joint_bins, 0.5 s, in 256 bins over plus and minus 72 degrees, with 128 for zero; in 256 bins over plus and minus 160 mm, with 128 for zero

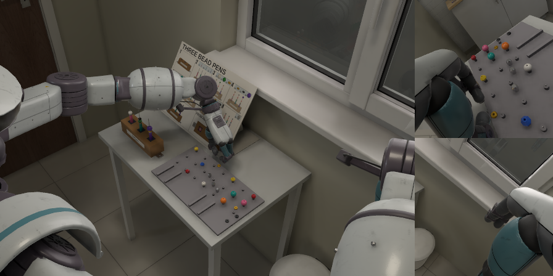R joints 63 103 -20 109 95 -65 16, 595 -583 1174, -1 0 -100, 100 0 -1, 119, tips 21 -14 152, 30 130 154, 6 130 155. L joints 100 21 -83 55 116 -69 -81, 835 9 768, -2 -6 -100, 25 97 -7, 7, tips 24 -39 133, 26 -78 136, 9 -54 92. Torso joints 417. Base. Camera -16 -640 1823, 57 47 -67, 64 -77 0

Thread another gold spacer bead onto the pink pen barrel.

128 128 128 128 128 128 128 255 128 128 128 128 128 128 128 128 128 128 127 128 127 128 128 128 15 128 128 128 128 128 128 128 128 128 128 128 128 128
